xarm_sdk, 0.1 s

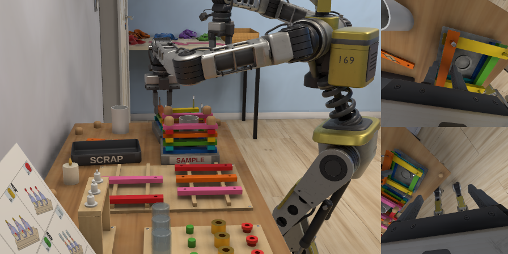R 402 -30 243, 0 0 -100, 0 -100 0, 110. L 494 210 84, 0 0 -100, -74 -67 0, 32. Base. Camera -416 1614 509, 48 -83 -28, -87 -50 1
right.set_servo_cartesian([402.4, -30.2, 243.1, -180.0, 0.0, 0.0])
right.set_gripper_position(850)
left.set_servo_cartesian([494.1, 210.4, 84.2, 180.0, 0.2, -47.8])
left.set_gripper_position(246)
base.move(0.0, 0.0, 0.0)

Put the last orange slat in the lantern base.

right.set_servo_cartesian([402.3, -30.2, 243.1, -180.0, 0.0, 0.0])
left.set_servo_cartesian([494.1, 210.4, 97.2, 180.0, 0.2, -47.3])
